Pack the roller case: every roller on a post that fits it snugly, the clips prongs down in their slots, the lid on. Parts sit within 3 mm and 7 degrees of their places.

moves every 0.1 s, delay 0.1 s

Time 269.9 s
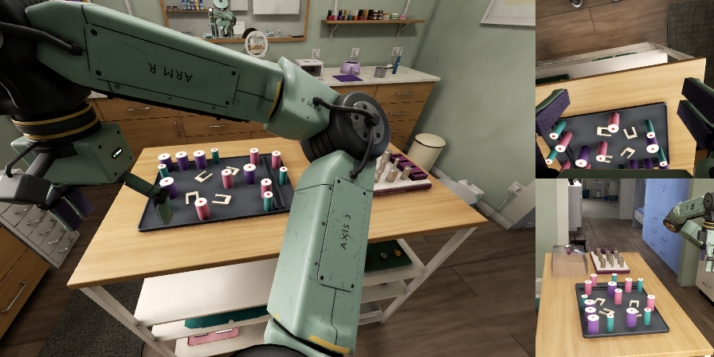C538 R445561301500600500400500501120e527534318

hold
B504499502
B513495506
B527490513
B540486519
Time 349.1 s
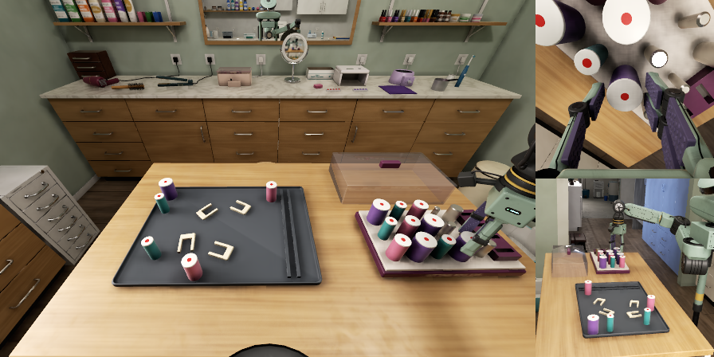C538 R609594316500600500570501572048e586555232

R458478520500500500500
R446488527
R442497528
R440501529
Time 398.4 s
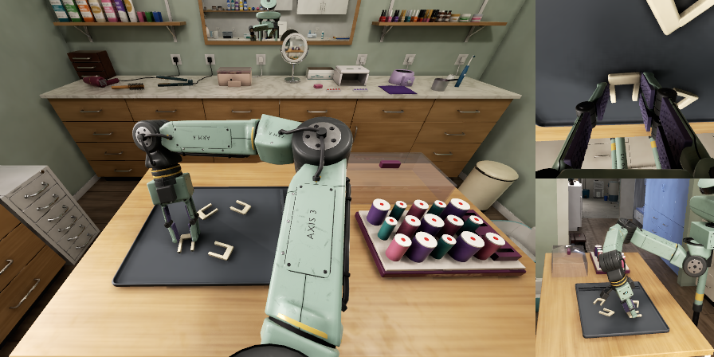C538 R447609330516590460598490517037e522547326

R504473503504501497490
R520471512514503492500e507478488
R536479522523505487500e516480485
R539489525528506485500e517486487
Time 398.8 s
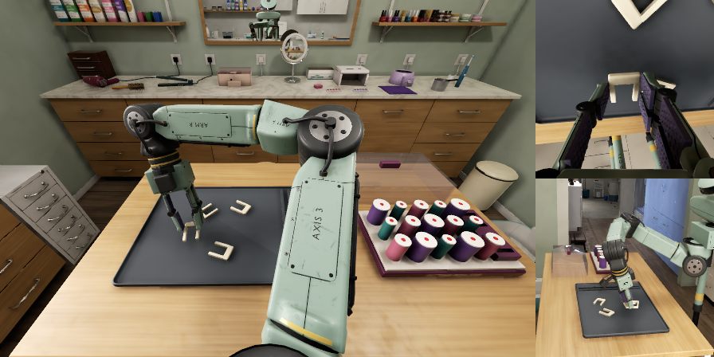C538 R453599334523593472597480511037e523541323

R534496523532506485500e513491490
R529499520535507487500e512491490
R526500518535507490500e511493492
R525499517537507492500e512494492
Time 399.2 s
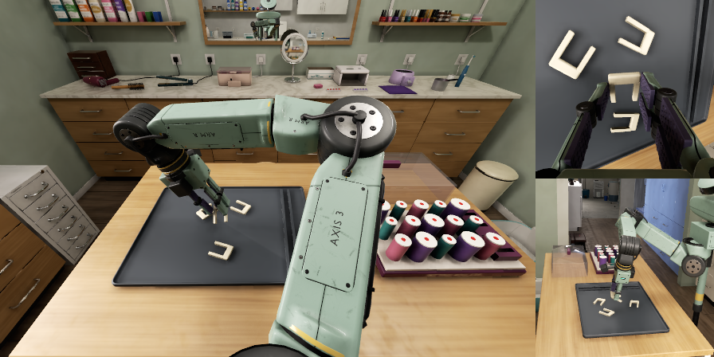C538 R467597343540591514591461487037e530536318

R524499517536506495500e512494491
R526499518537505498500e517501492
R529499519537504501500e520504492
R535501523537504504500
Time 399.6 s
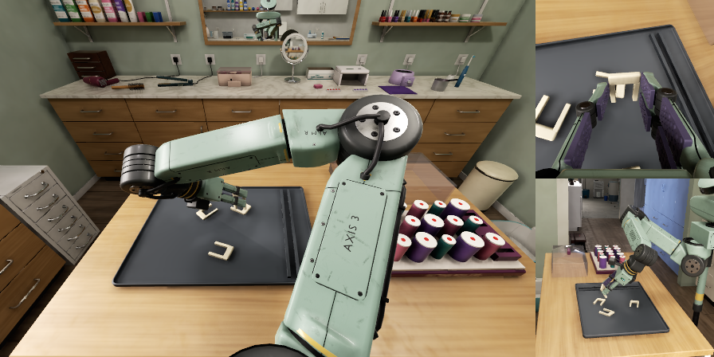C538 R478597351547569554587472460037e536534314

R538503525533503506500e531509486
R533510520525501505500e530523493
R522516513515500503500e520523499
R511513507507500502500e508511500
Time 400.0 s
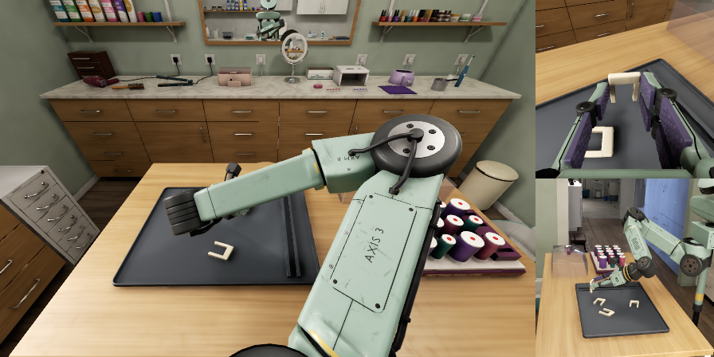C538 R492599360545545577587498450037e548539309

Re502503500
hold
hold
R500504500
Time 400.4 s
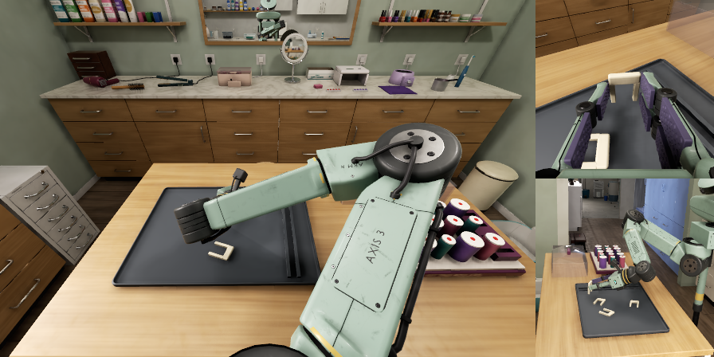C538 R494602361545542579587500450037e550542309

R500507500
R500509500
R500508500500500500515
R500505500
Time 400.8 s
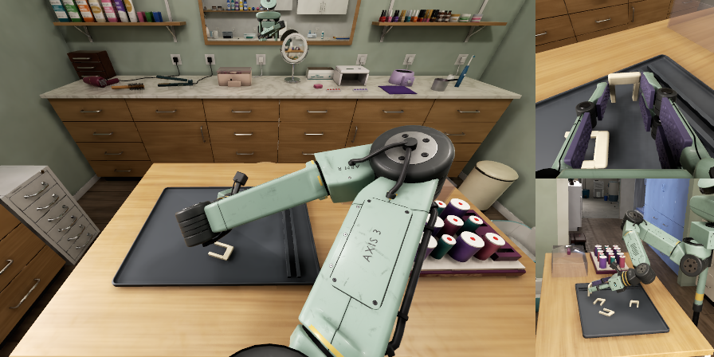C538 R494605361545543579587500450037e550544310

hold
hold
hold
hold
